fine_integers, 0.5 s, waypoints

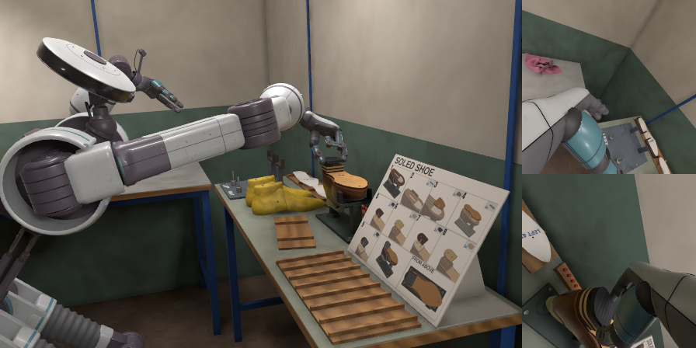R 853 185 213, 3 -63 -77, 100 7 -1, 35, tips 22 21 153, 21 96 155, 9 56 78. L 359 664 395, 77 -28 -58, -11 -94 31, 119, tips 21 14 152, 30 -130 154, 6 -130 154. Base. Camera 383 -1265 531, 15 96 -23, 98 -17 -6
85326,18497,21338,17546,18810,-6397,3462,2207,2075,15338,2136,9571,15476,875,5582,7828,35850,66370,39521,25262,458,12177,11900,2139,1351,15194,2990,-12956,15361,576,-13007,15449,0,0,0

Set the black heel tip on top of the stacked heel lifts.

85326,18497,20538,17907,18914,-6214,1998,2245,3268,15175,2244,8355,15371,876,5584,7818,35859,66349,39549,25264,450,12183,11900,2134,1351,15194,2990,-12956,15361,574,-13006,15449,-26,33,-2
